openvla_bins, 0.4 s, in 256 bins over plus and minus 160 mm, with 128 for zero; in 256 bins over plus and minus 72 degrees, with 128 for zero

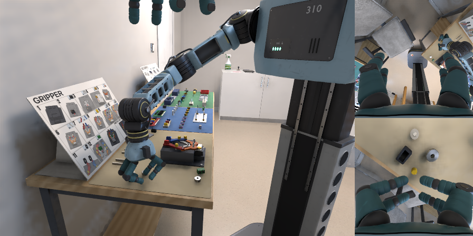R -100 191 608, 8 97 22, 80 -19 56, 18, tips 19 -17 109, 19 17 109, -19 17 109, -19 -17 109. L -17 -141 261, 0 94 33, -50 -29 82, 112, tips 19 66 131, 19 -66 131, -19 -66 131, -19 66 131. Base. Camera 401, 0 -94 -33

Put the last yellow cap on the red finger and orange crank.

128 139 133 128 128 128 40 128 128 128 128 128 128 128 128 128 128 128 128 128 128 128 128 128 128 255 128 128 128 128 128 128 128 128 128 128 128 128 128 128 128
